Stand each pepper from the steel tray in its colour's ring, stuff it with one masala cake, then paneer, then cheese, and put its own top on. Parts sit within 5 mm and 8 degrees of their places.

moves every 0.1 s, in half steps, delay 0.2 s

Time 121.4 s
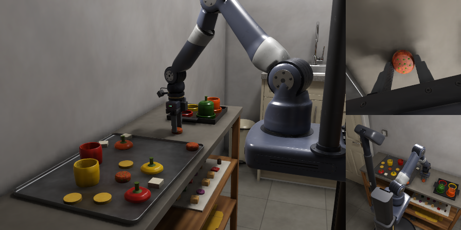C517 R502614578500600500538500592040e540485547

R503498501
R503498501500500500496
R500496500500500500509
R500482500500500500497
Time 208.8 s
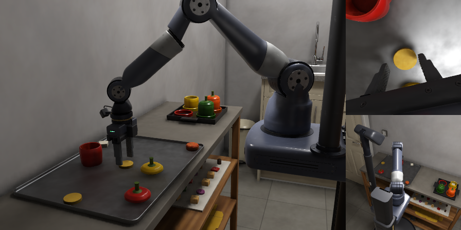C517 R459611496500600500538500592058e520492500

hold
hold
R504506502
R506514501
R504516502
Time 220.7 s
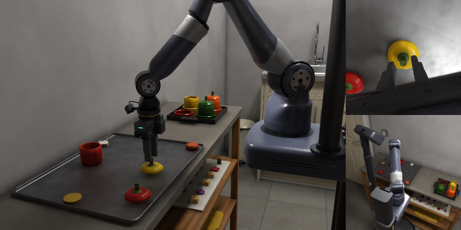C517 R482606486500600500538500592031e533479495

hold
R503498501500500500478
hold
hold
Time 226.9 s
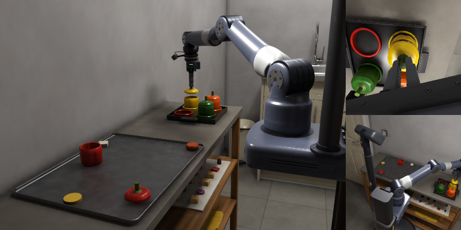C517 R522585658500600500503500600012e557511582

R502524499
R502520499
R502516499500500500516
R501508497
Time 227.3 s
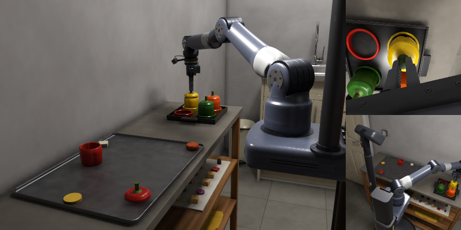C517 R522590658500600500502500600012e556513582

hold
hold
R502498499
hold
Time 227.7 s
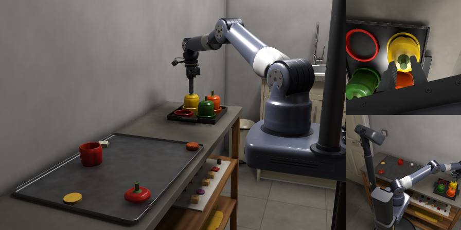C517 R522592658500600500502500600028e556514583

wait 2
R501478497
R498458494
R488444474
R474446450
R457460425500502500500
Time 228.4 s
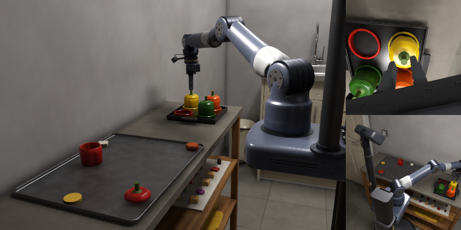C517 R522587657500600500503500600028e556512582

R449482409500504500540
R446494401500504500540
R445496400500504500540
R447498403500504500540
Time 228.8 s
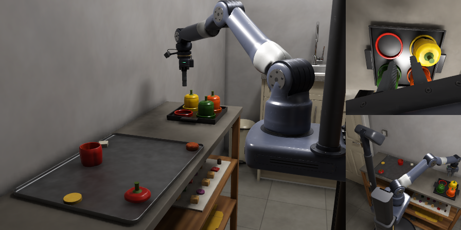C517 R512580641500600500504500600032e554498572

R445500402498504501540
R445502402498506501537
R445504402500506500500
R447504403500504500500
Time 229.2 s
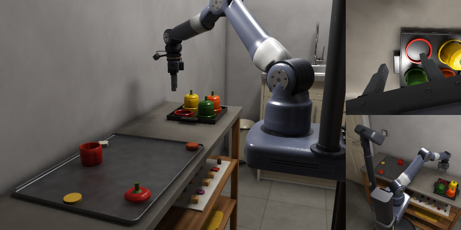C517 R499580620500600500508500600068e549488560

R446504404500504500500
R446506404498506501500
R446506404498506501500
R447508403500506500500
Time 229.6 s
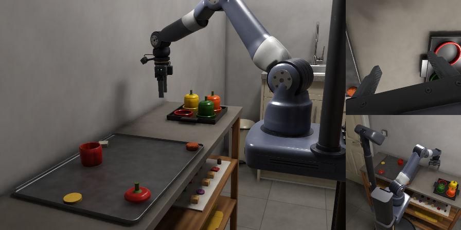C517 R487581599500600501512499599091e544484549

R446508404500506500500
R446508404498506501500
R446508404498504501500
R447508406500504500500
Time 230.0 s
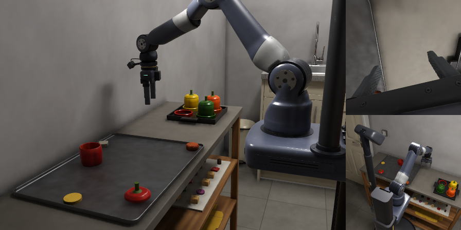C517 R474583578500600500516500599091e538482540

R447510406500506500500
R447512406498506501500
R447510406498504501500
R447512403500504500500
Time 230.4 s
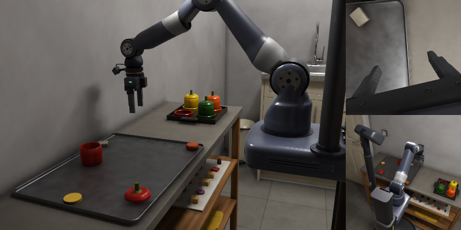C517 R462586557500600500520500598091e532484530

R447512406500506500500
R448512407
R448514407498504501500
R449516409499506503500
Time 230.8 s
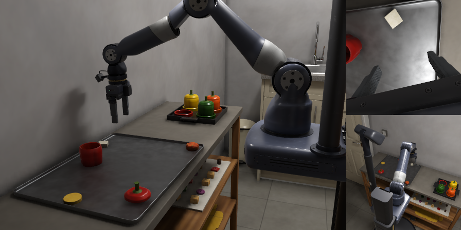C517 R450589535501600500524500597091e524489521

R447518406
R449520409500502500500
R453524418500504500500
R465524440
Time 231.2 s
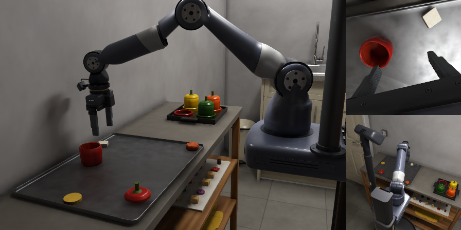C517 R438593515500600500527500596091e516497511

R480522463
R493510486
R499502496
hold
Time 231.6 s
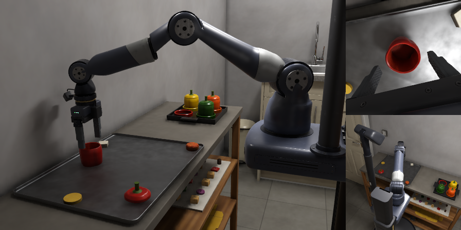C517 R431598503500600501528499596091e510508504

hold
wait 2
R502498503
R503496505
hold
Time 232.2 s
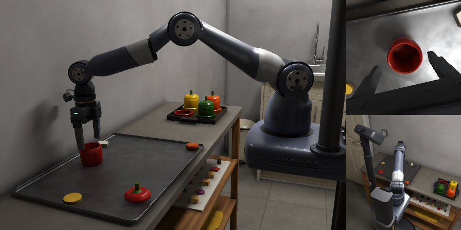C517 R430598503500600500528500596091e510508504

R504498502
hold
hold
R502510503
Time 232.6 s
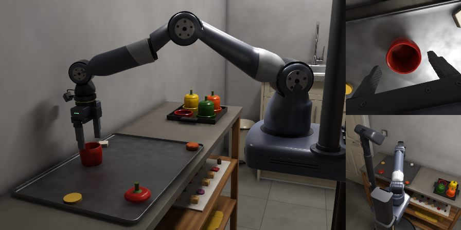C517 R431598503500600500528500596091e510508504

R501522504
R499536503
R501540502
R503534501
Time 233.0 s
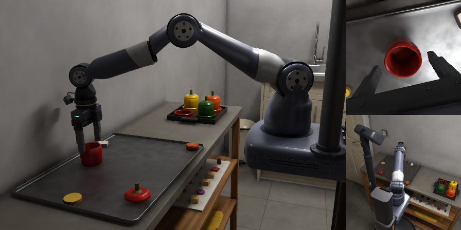C517 R430602504500600500528500596091e509509504

R503524501
R503512501
hold
hold
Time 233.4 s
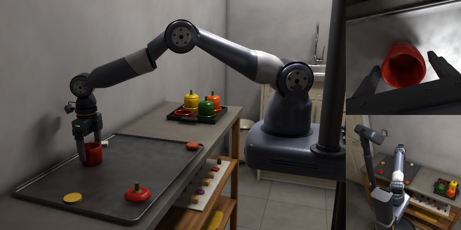C517 R430609504500600500528500596091e507514504

R503498501500500500475
hold
hold
hold
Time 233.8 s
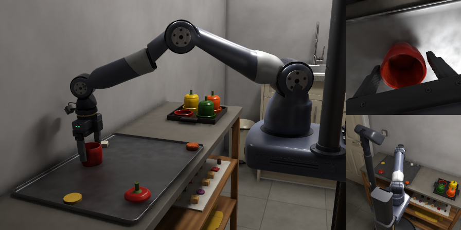C517 R430609504500600500528500596083e507514504

hold
hold
hold
hold
R501478502
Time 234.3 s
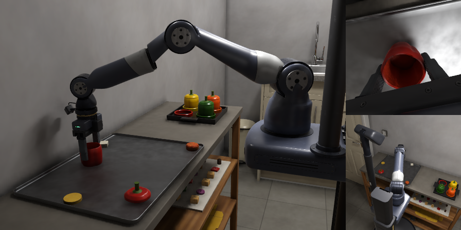C517 R430609504500600500528500596069e507514504

R504460507
R519448528498498501500
R537450555498496501500
R550460575500494500500
R557472585500490500500
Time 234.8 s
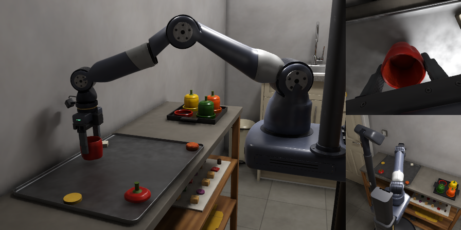C517 R432603506500600500528500596069e510509506

R558480591500488500500
R559484593500488500500
R559486593500488500500
R558488591500488500500
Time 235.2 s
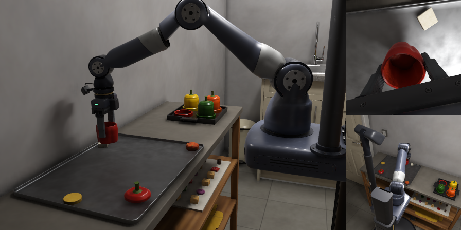C517 R443596524500600500521500598069e517496515

R559490593502488499500
R558490591502486499500
R560490590500486500500
R560492590500486500500
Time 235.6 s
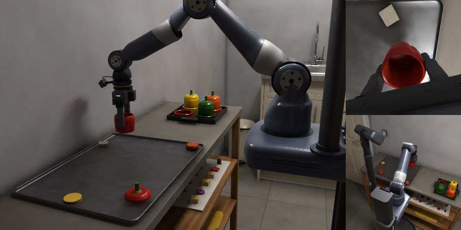C517 R455594544500600500512500599069e525489524

R561494592500486500500
R558494591500486500500
R557494589500484500500
R559496593502484499500
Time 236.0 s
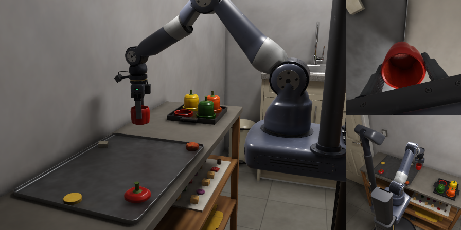C517 R468593564500600500501500600069e532485534

R561496592502486499500
R559498588500486500500
R558498591500486500500
R557498589500488500500
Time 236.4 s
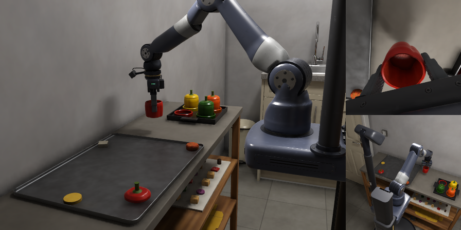C517 R481592584500600500490500599069e538485543

R557500589500488500500
R558502591503488501500
R557502589503488501500
R556504588500488500500
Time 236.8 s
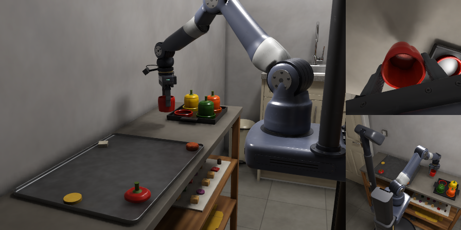C517 R493592604500600499480501598069e544487554

R555508586500490500500
R552512578500492500500
R538516557
R522518533
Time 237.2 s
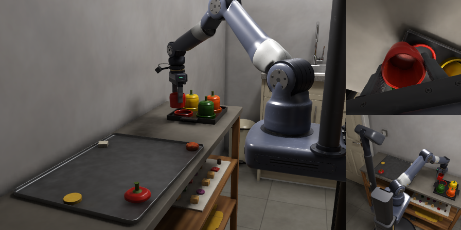C517 R506594624500600499471501596069e549492564

R510512515
hold
hold
hold
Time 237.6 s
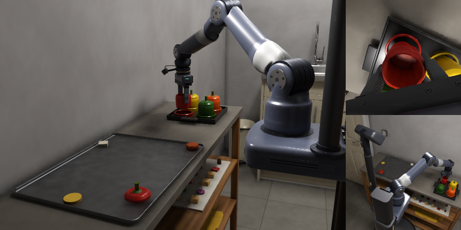C517 R511598632500600499469501595069e551497570

hold
hold
R501498494
R500498493
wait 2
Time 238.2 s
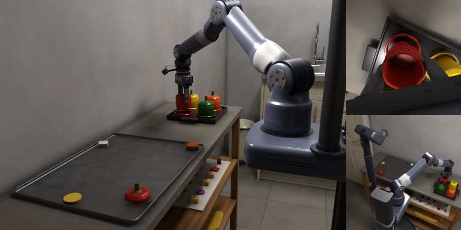C517 R511598632500600499469501595069e551497570

hold
R502510499
R501524502
R501530502
R500530500
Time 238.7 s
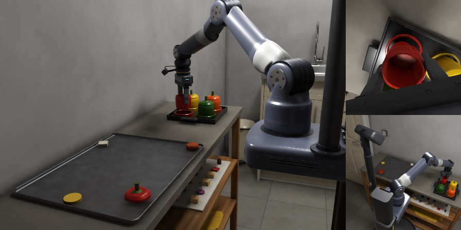C517 R511598632500600499469501595069e551497570

R501526497
R501518497500498500519
R502508499
R502502499
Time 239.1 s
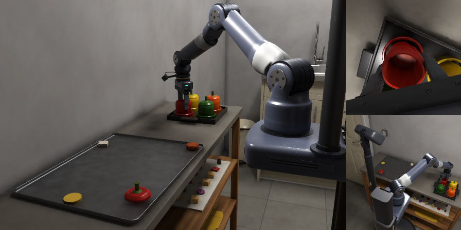C517 R511605632500600499469501595069e550501572

hold
hold
hold
R502480499
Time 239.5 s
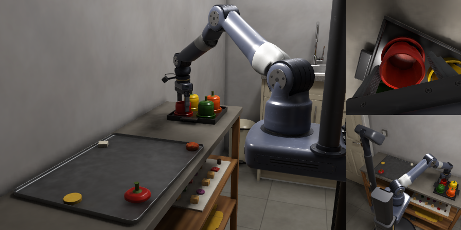C517 R511607632500600499469501595088e549502572

R502458499
R502432499
R503418491
R504432456500502500500
R505462417500504500465
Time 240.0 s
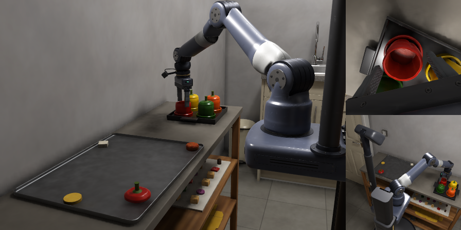C517 R511599632500600499469501595088e551498570

R506482397500504500500
R508496394500504500500
R508504394500506500500
R507508392500506500500
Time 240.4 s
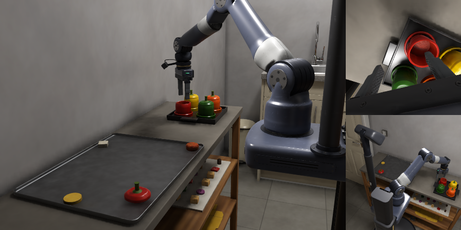C517 R512589618500600500471500596078e554484559

R507510395500506500500
R507512395500506500500
R506514397499506498500
R507516395497506499500
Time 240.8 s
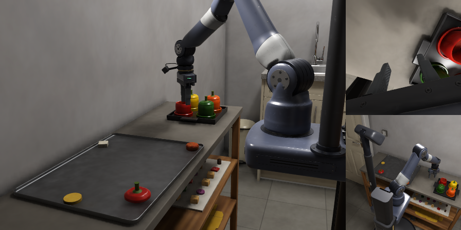C517 R513590594500600501475499597053e555475546

R507518395498506501500
R508520396500506500500
R507522399500506500500
R506524397498506501500
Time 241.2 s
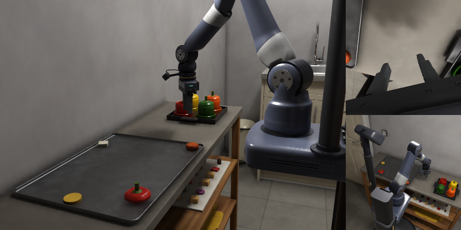C517 R514594571500600500480500598053e556470536

R506524400498506501500
R506528397499506498500
R506532405499504498500
R507534416498504501500
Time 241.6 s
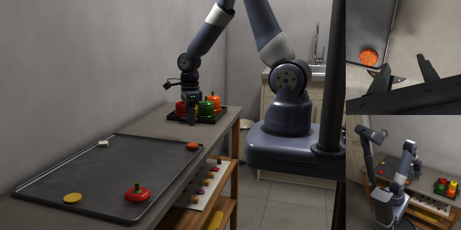C517 R515599549500600500484499599053e554468527

R505532439
R503526465
R502516484
hold
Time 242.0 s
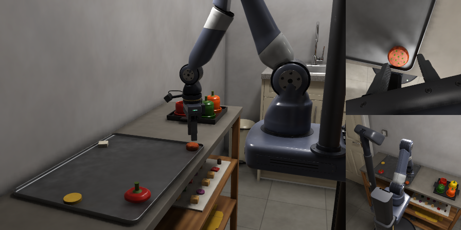C517 R516606531500600500487500599053e548469520

hold
hold
hold
hold
R501500504
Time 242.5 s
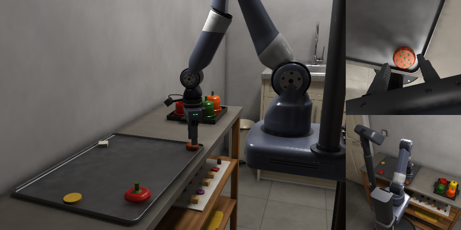C517 R516609529500600500487500599053e546471520

hold
hold
hold
R500508500
R500516500
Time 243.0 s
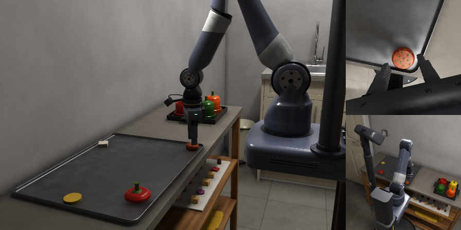C517 R516609529500600500487500599053e545471520

R500520500
R500518500
R501510502
hold
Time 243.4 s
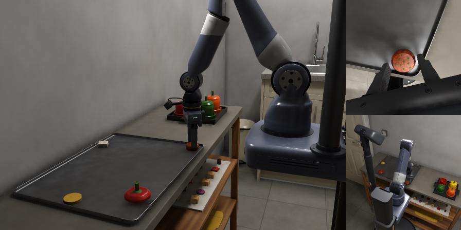C517 R516612529500600500487500599053e543473521

hold
R502500499500500500497
R502500499500500500496
hold
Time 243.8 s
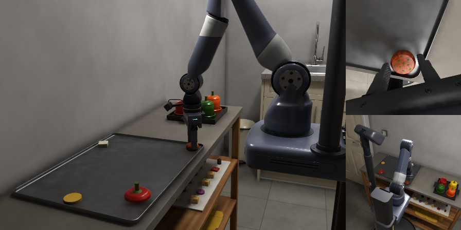C517 R516613529500600500487500599053e541474521

R501498502500500500497
hold
R501500502500500500497
hold
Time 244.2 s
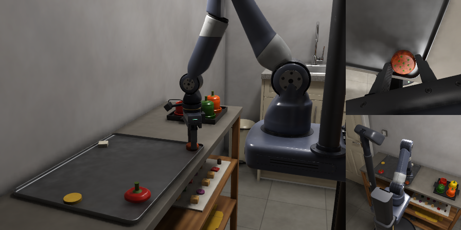C517 R516613529500600500487500599046e541474521

hold
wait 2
R502480499500500500497
R502460503500500500496
R499440524500502500509
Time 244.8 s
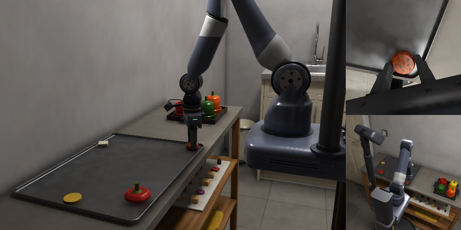C517 R516613529500600500487500599044e541474521

R498432552500502500497
R498440576500504500500
R497454593500504500496
R496466602500504500509
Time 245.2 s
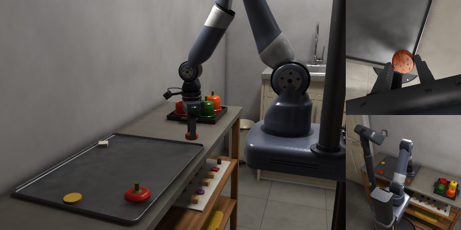C517 R515601535500600500488500599042e552467521

R496472606502506499497
R496478606502506499496
R495480609500506500509
R494484610501506502497
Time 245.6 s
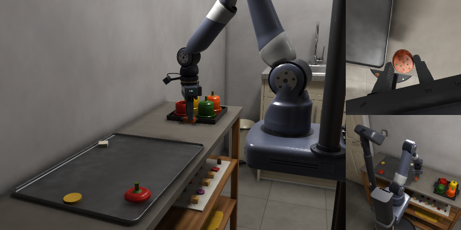C517 R515593556500600499492501600040e557466528

R494488607503506501500
R495490609502506499500
R497492603500506500497
R499496563
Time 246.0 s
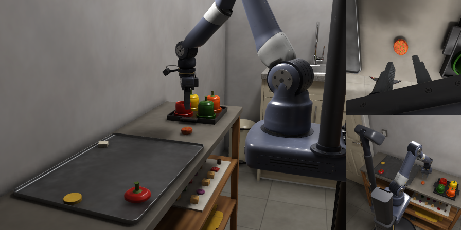C517 R513590580500600500496500600036e557470539

R499498520503502501497
R499498498
R501498497500500500497
hold
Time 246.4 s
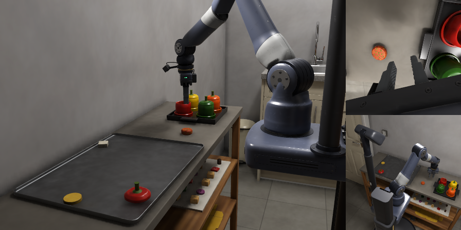C517 R513589595500600500499500600030e556475546

R502498499500500500497
R502498499
R502500499500500500497
hold
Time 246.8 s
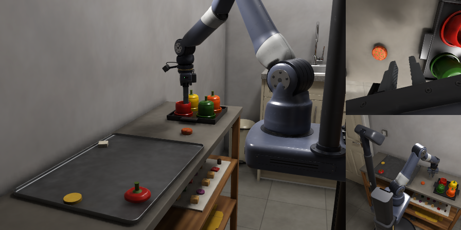C517 R513589594500600500499500600024e556474546

R500498500500500500497
R500498500
R502500499500500500497
R502500499
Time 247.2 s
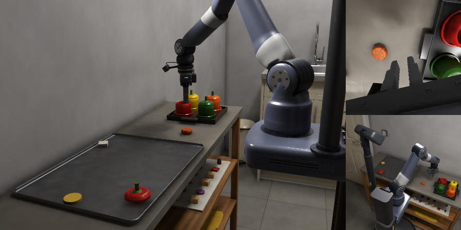C517 R513589594500600500499500600018e556475546

R502498499500500500497
hold
R502498499500500500497
hold
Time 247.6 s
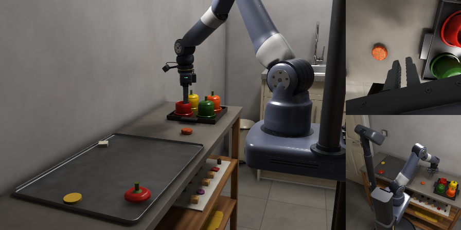C517 R513589594500600499499501600012e556475546

R500500500500500500497
hold
R502498499500500500497
R503502493501502502540
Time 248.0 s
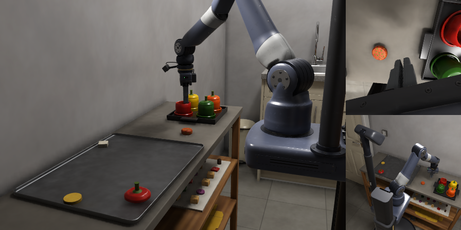C517 R513589594500600499499501600002e556475546

R502514484501508502540
R501526473500514500540
R501536461500524500540
R502540456500530500540
